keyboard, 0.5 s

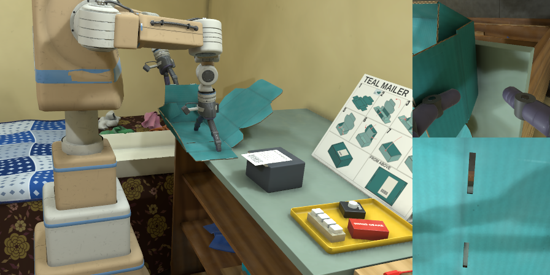R 31 520 1394, 6 100 2, -37 0 93, 126, tips 0 -101 126, 0 103 128. L -97 421 1648, 37 81 -45, -27 56 79, 43, tips 0 30 146, 0 -29 146. Base. Camera 1336, 2 34 94, 100 -5 0

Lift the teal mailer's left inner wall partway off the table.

R> d1 index 0 -1 0 L> d28 r19 s25 i9 e5 j13 z2
